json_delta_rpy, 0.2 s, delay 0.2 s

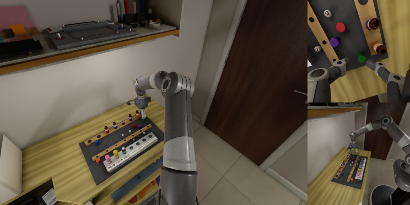R 689 -239 87, 4 -1 -100, 95 -32 4, 35, tips 0 -30 176, 30 123 158, 0 28 178, -30 122 159. Base. Camera 11 109 842, 64 -42 -65, -56 -83 0

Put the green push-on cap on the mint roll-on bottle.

{"arm": {"position": {"x": 0.8, "y": -0.5, "z": -2.8}, "ring": {"ring_x": 0.0, "ring_y": 1.8, "ring_z": -1.8}}}
